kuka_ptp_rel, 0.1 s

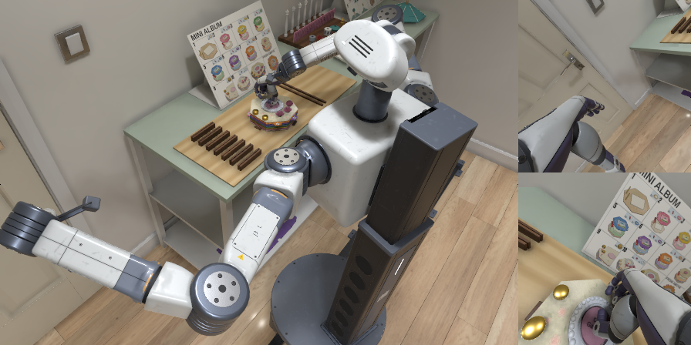R joints 107 35 -121 105 61 -47 75, 588 -103 53, -2 6 -100, 98 19 -1, 16, tips 17 25 106, 17 68 108, 7 44 68, -10 41 60, -22 39 55. L joints 85 124 -68 86 114 -78 -36, 229 703 223, 0 0 -100, -100 0 0, 96, tips 15 12 123, 21 -106 124, 4 -106 125, -13 -107 122, -28 -104 102. Torso joints 575. Base. Camera -375 632 925, 56 -41 -72, -58 -81 1

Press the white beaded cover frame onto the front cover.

R: PTP_REL {A1 0.33, A2 0.13, A3 0.09, A4 -0.05, A5 0.57, A6 -0.06, A7 -0.50}
R: GRIP(14.7)
R: SET_middle({middle_x 0.7, middle_y 0.0, middle_z 1.5})
R: SET_ring({ring_x 0.0, ring_y 1.1, ring_z 2.8})
R: SET_little({little_x 0.8, little_y 0.0, little_z 1.0})
